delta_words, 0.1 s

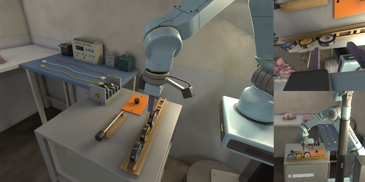R 63 259 366, 0 100 0, 34 0 94, 67. Base. Camera 356, 4 49 87, 100 -8 0

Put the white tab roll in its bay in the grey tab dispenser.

R right 5 down 9 near 5 cw 2 B500500500
